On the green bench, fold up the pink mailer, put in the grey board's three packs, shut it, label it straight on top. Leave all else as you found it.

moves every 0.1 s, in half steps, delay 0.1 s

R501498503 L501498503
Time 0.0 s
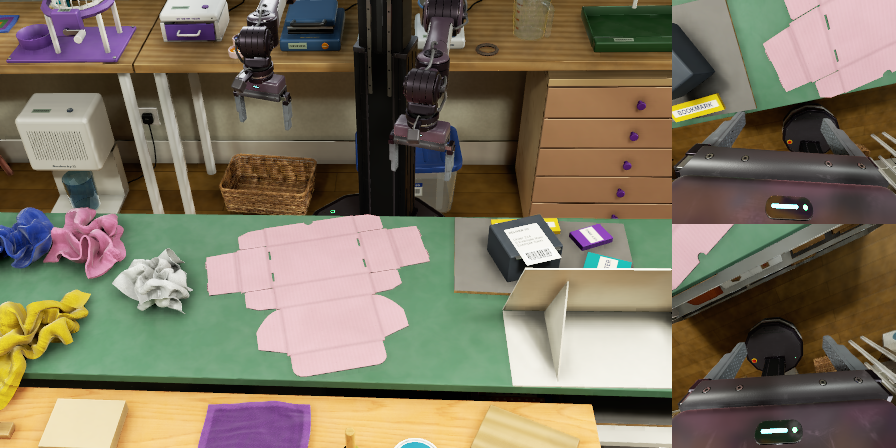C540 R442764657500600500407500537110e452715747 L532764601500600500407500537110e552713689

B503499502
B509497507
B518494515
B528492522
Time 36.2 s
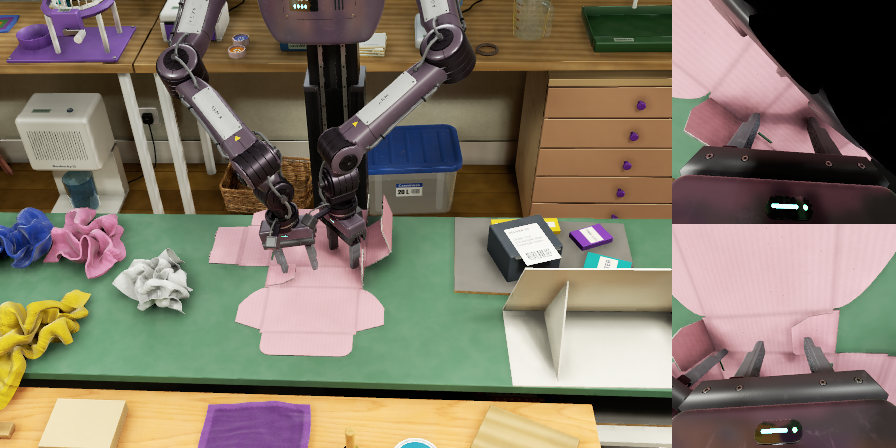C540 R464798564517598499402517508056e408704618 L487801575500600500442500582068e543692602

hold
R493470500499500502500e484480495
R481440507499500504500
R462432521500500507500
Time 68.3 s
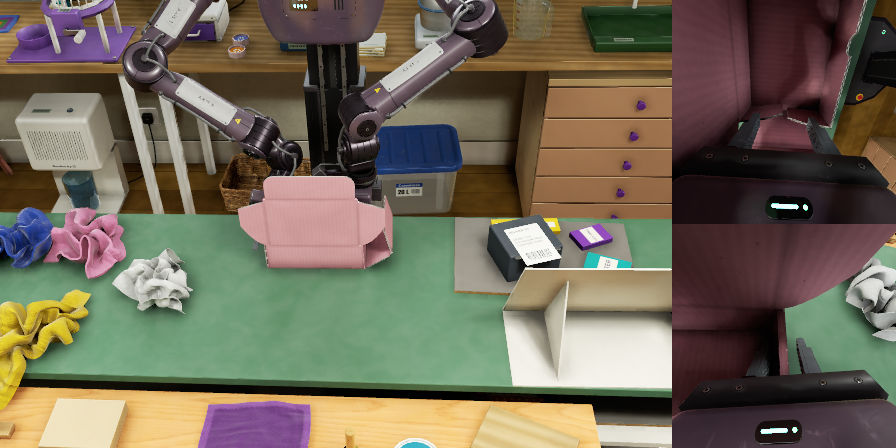C540 R443797577477572434404474506036e385706630 L498786582500600500508500600067e558679602

R496526495
R496526495492502504500
hold
hold
R501524496494502491500 L503508507501500498473
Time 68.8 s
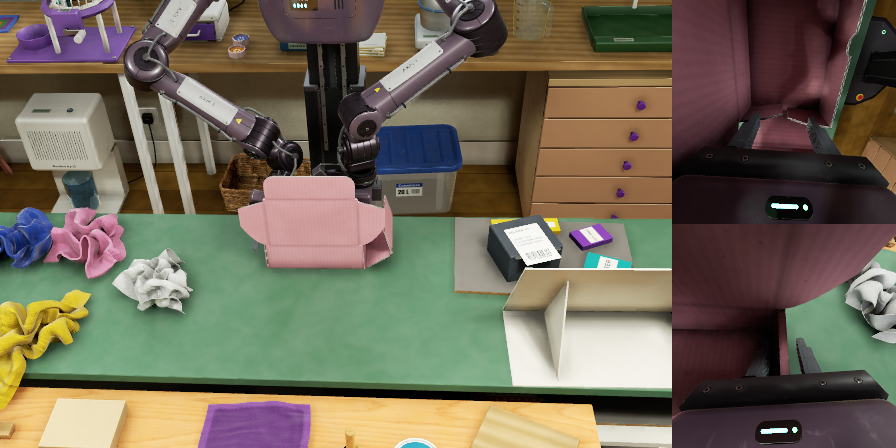C540 R443796577477571434404474506035e386706629 L498786582500600500508500600067e558679602

R503522495496502481500e504472479 L503494507503498499500e502490501
R504520493497504476500e504468479 L499482509502484504500
R504516493494504477500e501470484 L494472506500470507500
R502516497494502487500 L497470505502466508500
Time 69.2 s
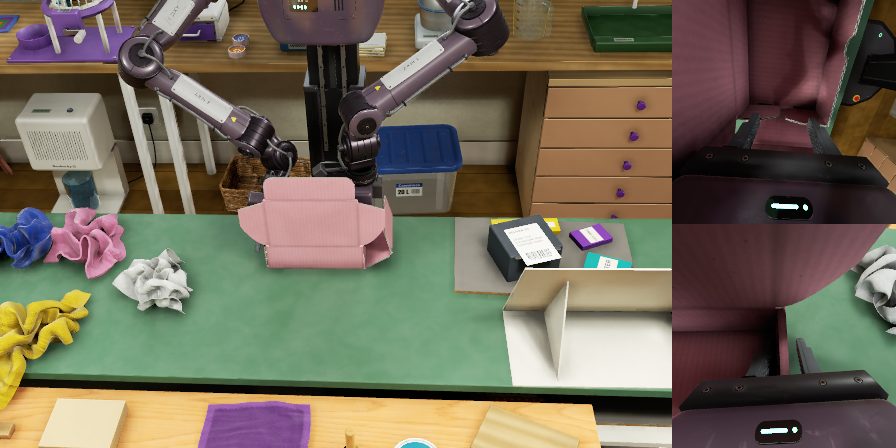C540 R445797577486575435401487506035e384702629 L498784583499600501503499600068e559678603

L499474504503466509500
L502478501507466512500
L504480501508466513500
L509480501507466512500
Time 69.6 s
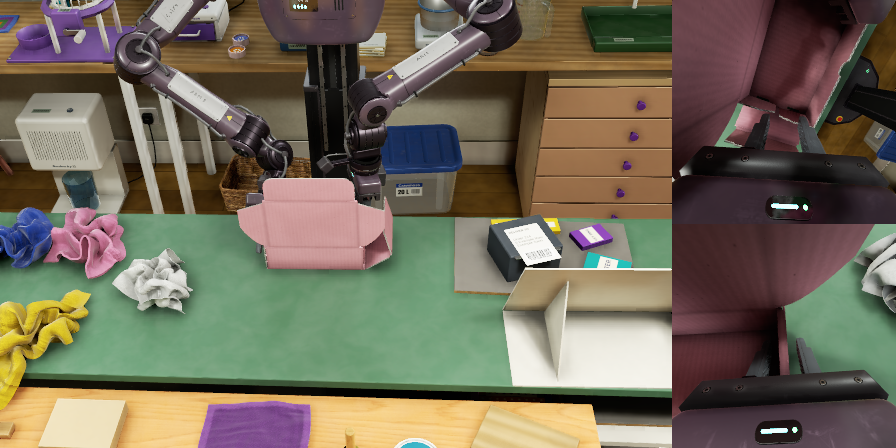C540 R445797577490576435400493507035e383700628 L498777584490599503473495596040e569677606

L510480499507468512500
L508482498508468513500
L510482499508468513500
L511482498508468513500
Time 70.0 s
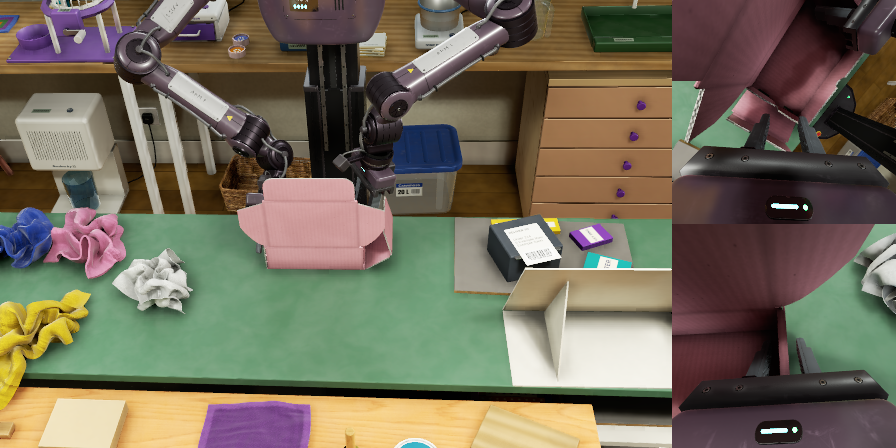C540 R445797577490576435400493507035e383700628 L500773584481598504453487588040e575678610

L511484498510466514500
L513486499510466514500e532498524
L514488497508468513500e533500526
L515492495509468511500e530506527
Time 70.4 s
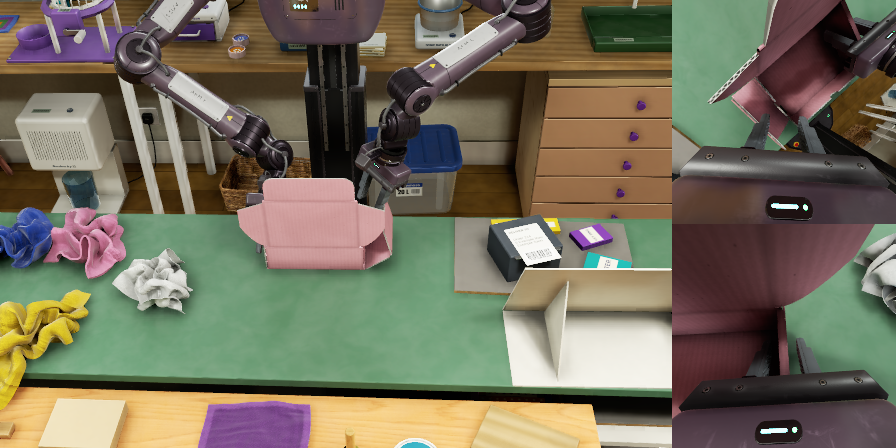C540 R445797577490576435400493507035e383700628 L503770584470595505435476572040e584678616

L518498498511468512500e531510530
L521506497513468513500e527508528
L527512496514470512500e526510529
L529520495516470513500e521514526
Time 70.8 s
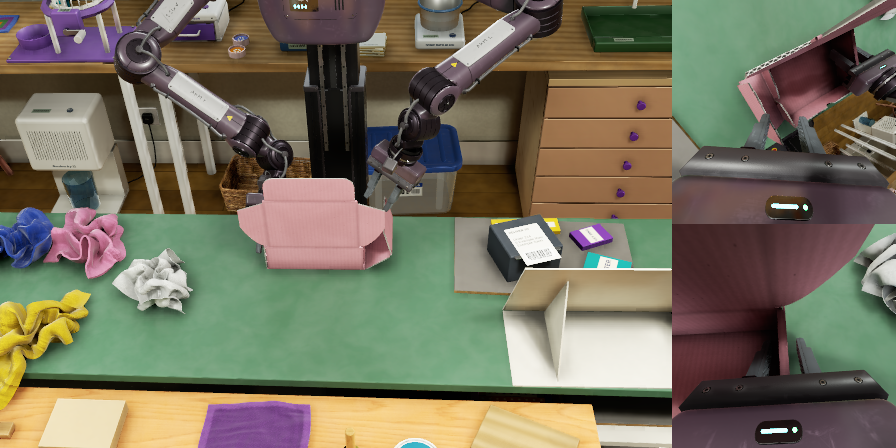C540 R445797577490576435400493507035e383700628 L508769583459591504421462548040e592680624

L531526496517470514500
L534528496517470511500
L534528496517472511500
L532528495517472514500
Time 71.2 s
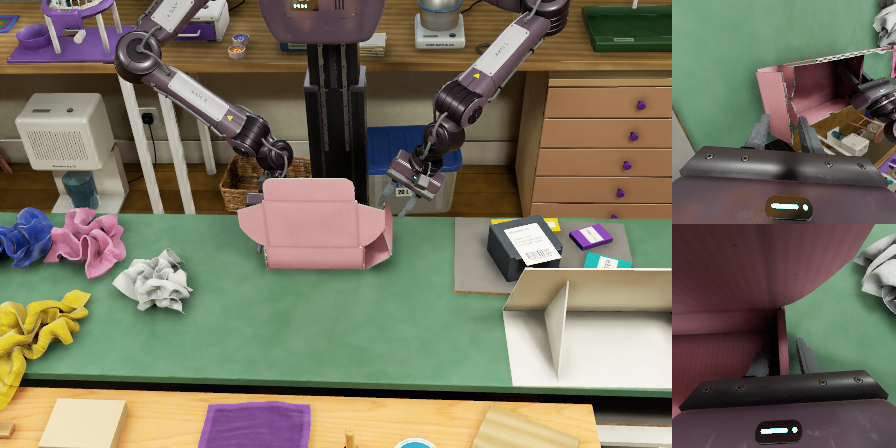C540 R445797577490576435401493507035e383700628 L515774582450587504417451527040e595682628

L529528495516472513500
L508540498511482509500
L487552501503494509500
L474550502499500509500
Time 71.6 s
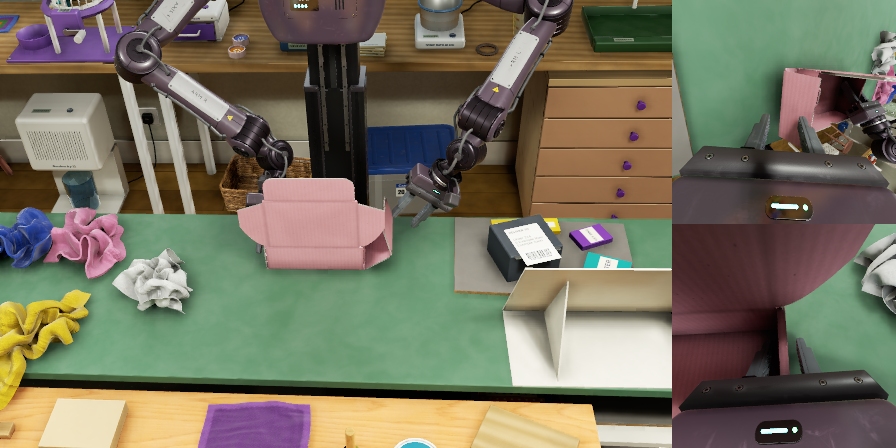C540 R445797577490576435401493507035e383700628 L520782581442581504419442505040e597686632

L470540502499500509500
L470530502501500510500
L470520502501500510500
L467504502500500507500
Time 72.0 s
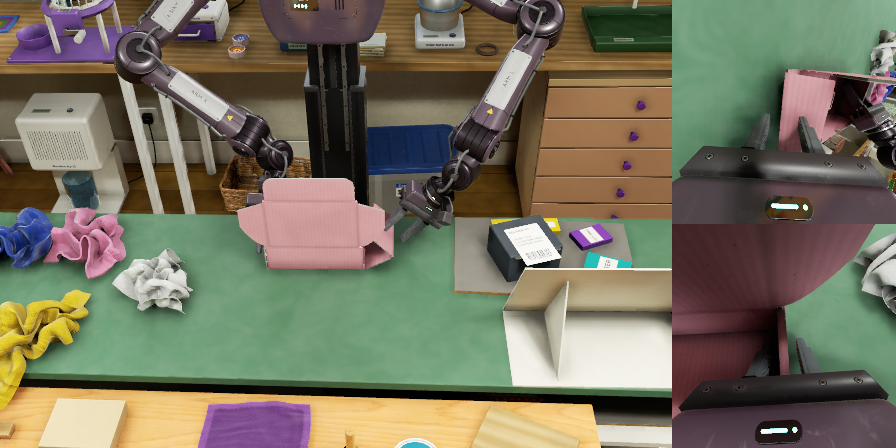C540 R445797577490576436400493507035e383700628 L514791581435576504424435504040e593693629

L463488502499500504500
L456482505500500493500e489494481
L452482504498500482500
L455486499489494476500
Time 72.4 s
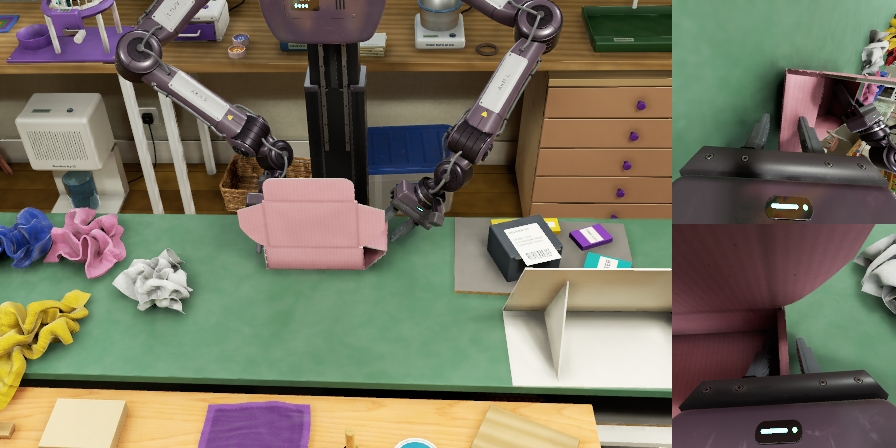C540 R445797577490576435401493507035e383700628 L508789582434575504425434504040e592693628

L460486495482488476500
L464488493477486477500
L468492491474486478500
L478498490474486478500
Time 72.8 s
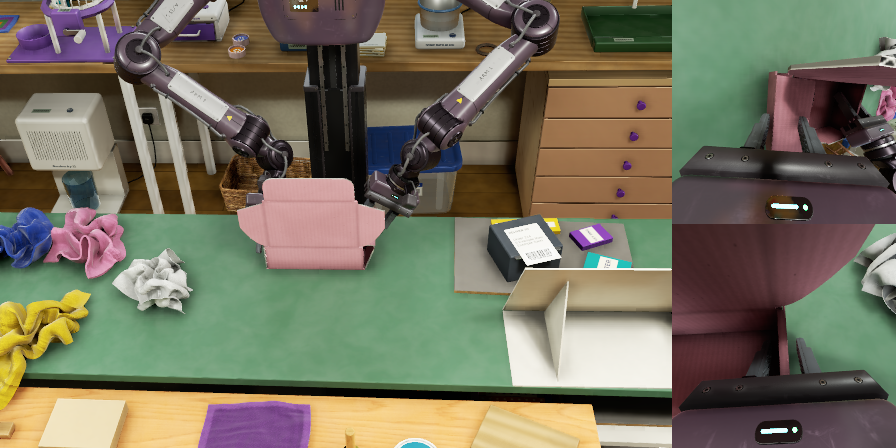C540 R445797577490576435400493507035e382700629 L498786581450586487413450506041e589693625

L486506488472488477500
L493512488472490477500
L497514486473490475500e473512480
L500516486473492475500e468514479
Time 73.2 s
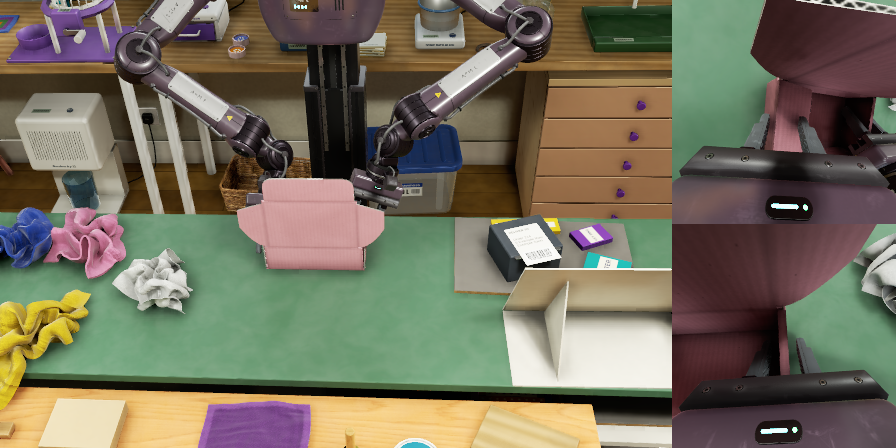C540 R445797577490576435400493507035e383700628 L496787579465588468406465506041e586695622

L497516486472494477500e467518481
L499520487472494477497e467520481
L500518486473496480500
L504514491483498486500
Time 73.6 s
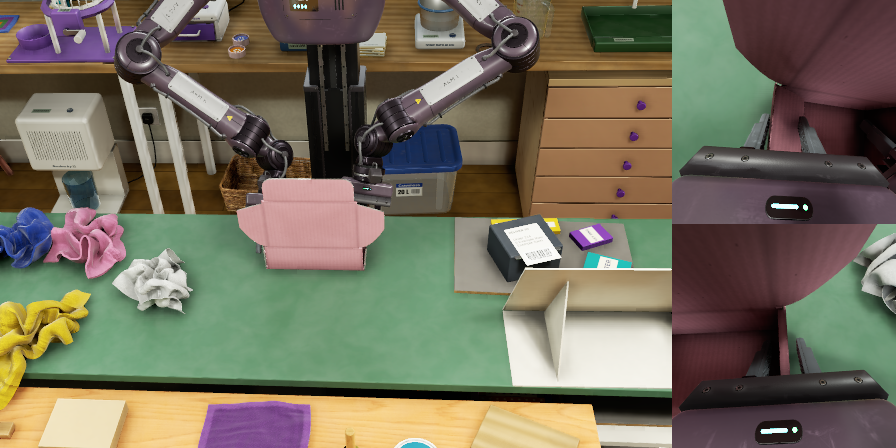C540 R445797577490576435400493507035e383700628 L495790576485583446401486507041e577699617

hold
hold
hold
hold
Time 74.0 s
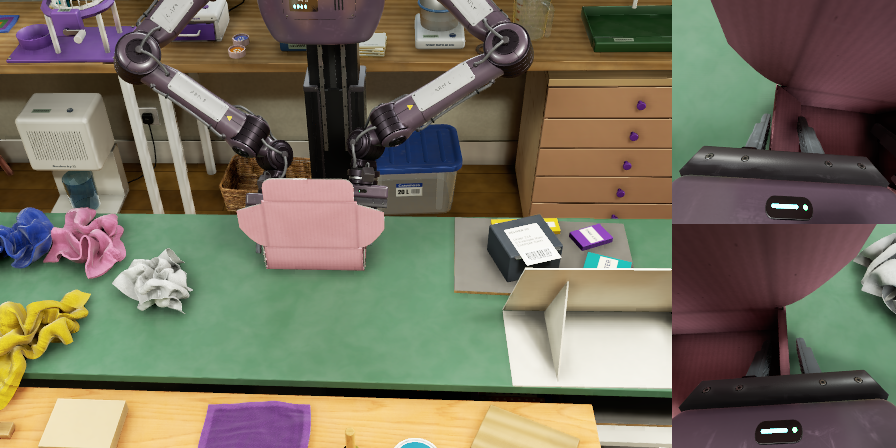C540 R445797577490576435401493507035e383700628 L496791575488580442401490507038e577700617

hold
L508510491488498490500
L512516486479498481503
L508512488484500487500
L503504495494500494500
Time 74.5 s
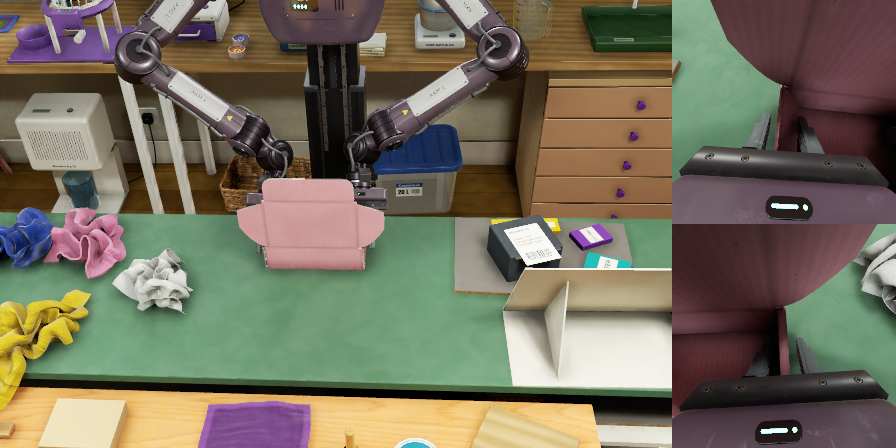C540 R445797577490576435401493507035e383700628 L497793574495575434400499507038e573700615

L504502498
L504502498500498500503
hold
hold
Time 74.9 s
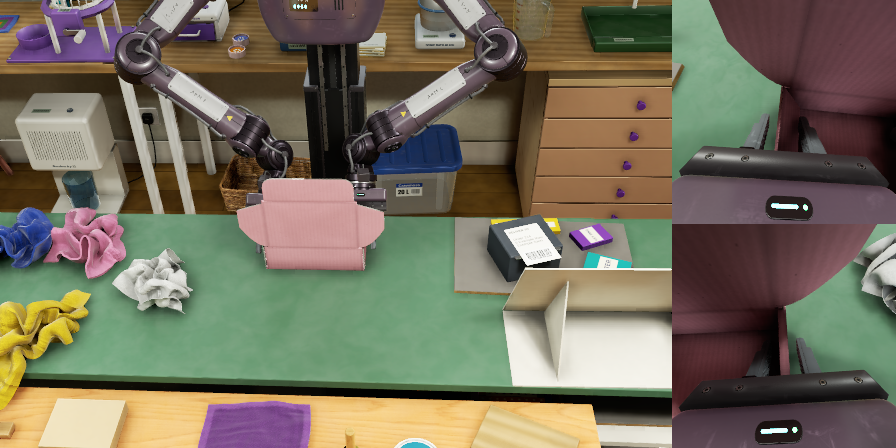C540 R445797577490576435401493507035e383700628 L497794573496574433400500506042e572700614

L507506497500500500470
L509512497
L515512495
L507510497
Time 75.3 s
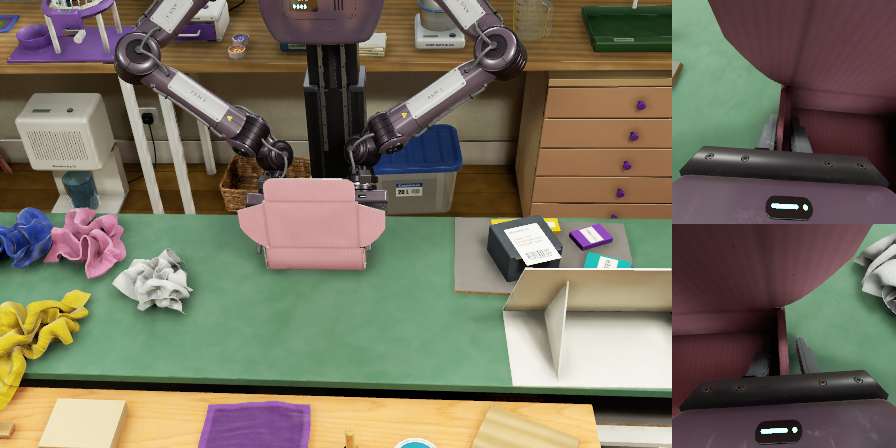C540 R445797577490576435401493507035e383700628 L498795573495574433400499506014e572700614

L504514498
L504518498
L504522498
L503526499
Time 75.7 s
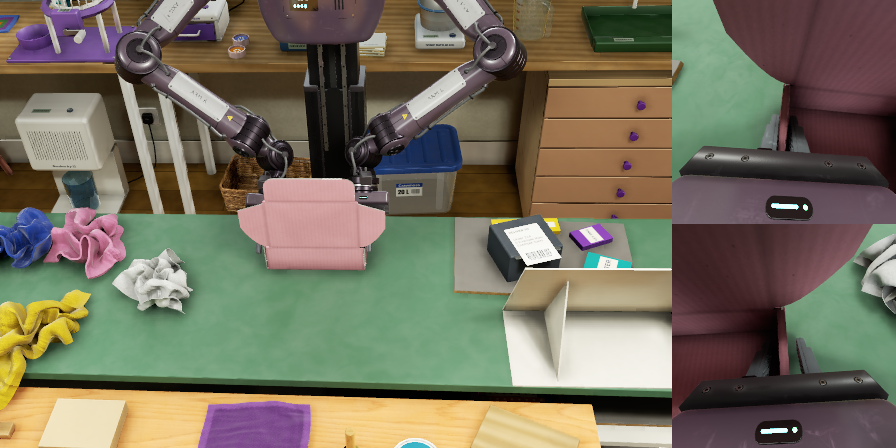C540 R445797577490576435401493507035e383700628 L498796573496574433400499506013e572700614

L503526499
L504528498
Le481500490
L502526497
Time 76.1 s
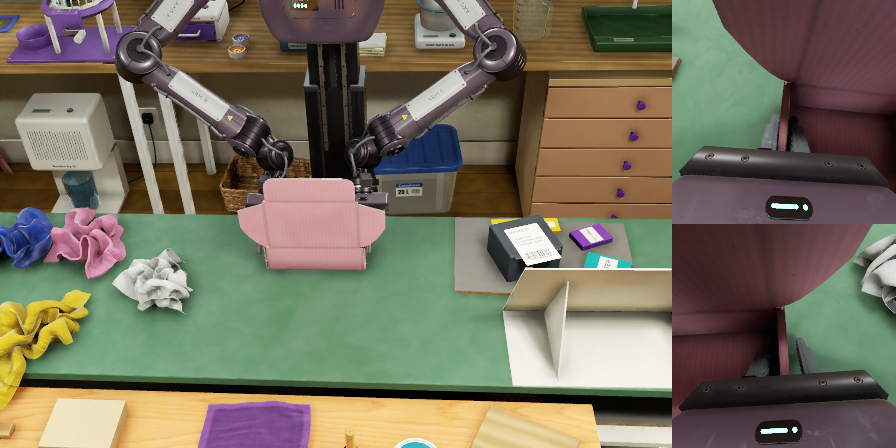C540 R445797577490576435401493507035e383700628 L498797573496575434400499505014e572701615

hold
L502522497496502499500
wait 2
L502522497495502497493
L503524495494502494493
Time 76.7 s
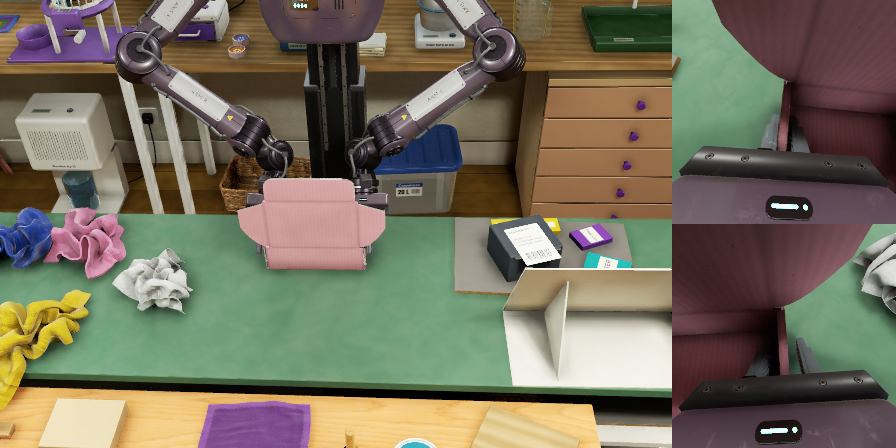C540 R445797577490576435401493507035e383700628 L498797573496576435400500506013e571701614

L503522495494502494493
L505522496
L505522496495500497500
L503522495494500494495
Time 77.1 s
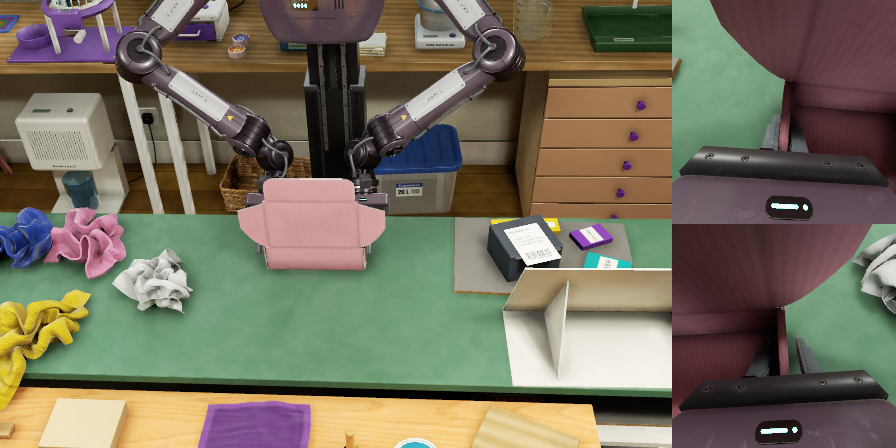C540 R445797577490576435401493507035e383700628 L499797573497576435400501506010e571701614

L502522497494500494495
L502522497494500494495
hold
hold
hold
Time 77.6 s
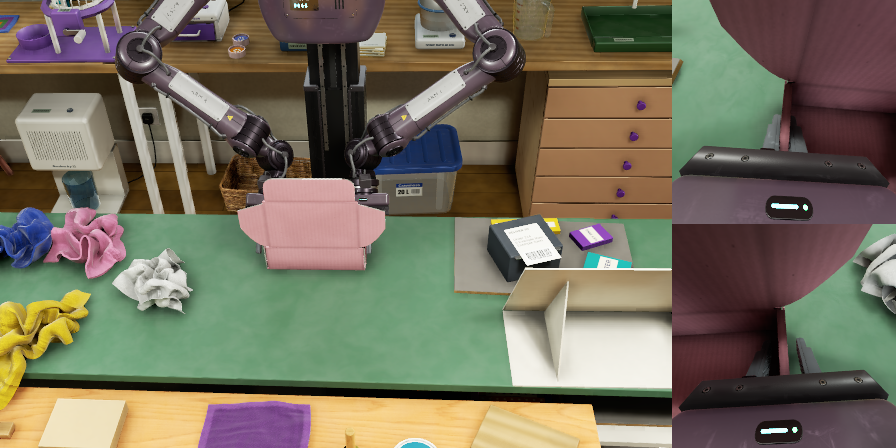C540 R445797577490576435401493507035e383700628 L499797573497576435400502507009e571701614

L503520495494500494526
L505518496494500491500
L509516497495500482500
L513512494493498474500
L518510495493498464500
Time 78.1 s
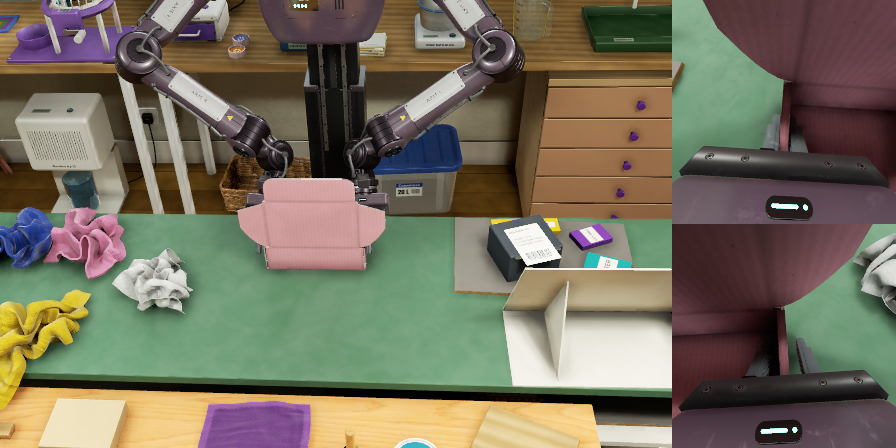C540 R445797577490576435401493507035e383700628 L499797573499575434401506508014e571702614

L518510495491498463500
L511514495490498475500
L506520494492498487500
L503524495492500495500
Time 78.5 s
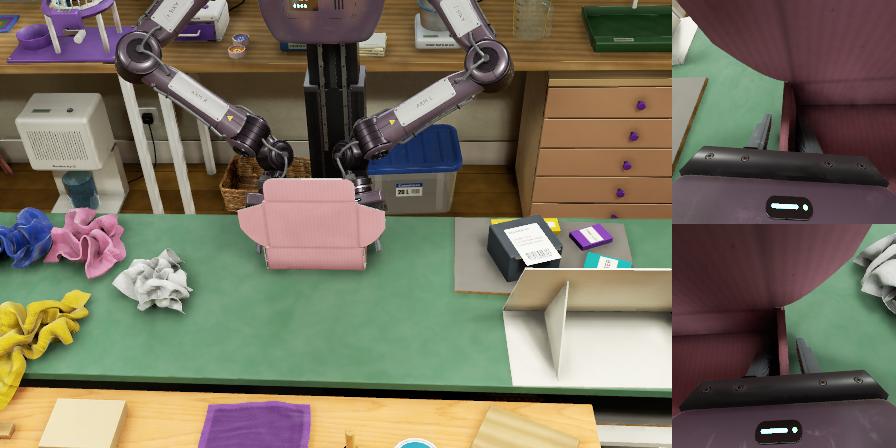C540 R445797577490576435401493508035e383700628 L501796573514572432404526507036e567709616

L504526493489500498500
hold
R497516501496498499500
hold
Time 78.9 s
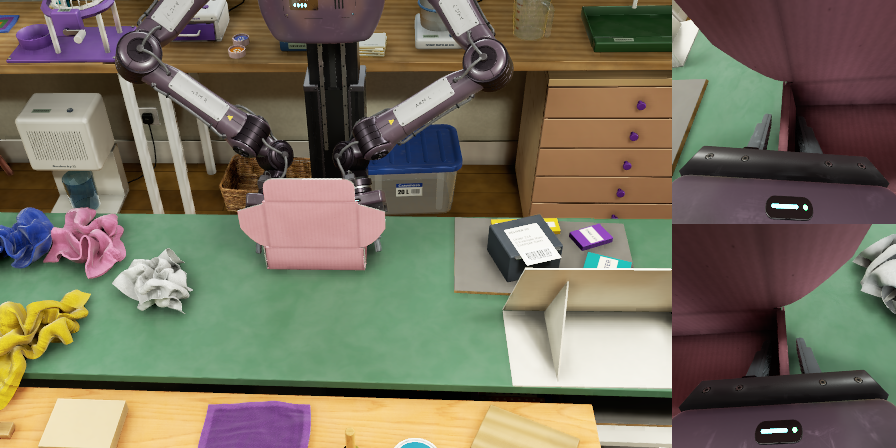C540 R445797577490576435400493507035e383700628 L501796573514571431404526508035e567708615

hold
R497508501 L499520497496498509465
R497496501 L493512500499496523500
R497478501 L488504500499496531500e504458479
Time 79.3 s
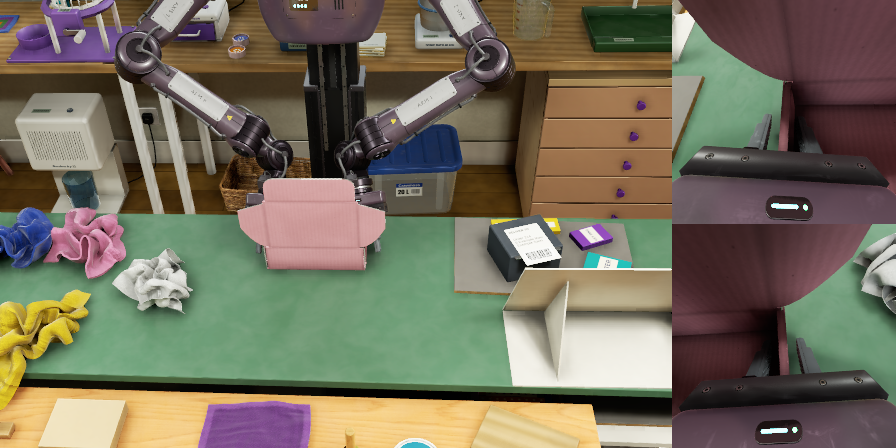C540 R445797577490576435401493507035e383700628 L501797573510573433402520507035e568707616

R498460499 L487498498499498531500
R502446501 L491496499500500522500
R501440503497498501500e481486511 L495498504498502513500
R499436502504486505500e475478512 L498498503
